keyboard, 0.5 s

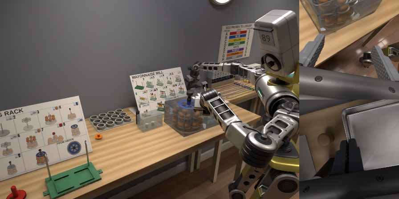R 319 664 1709, -19 94 27, 84 1 54, 2. L 269 496 980, 14 64 75, 98 0 -19, 80. Base. Camera 1617, 0 41 91, 100 0 0

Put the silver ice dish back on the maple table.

R> f31 w2 x2
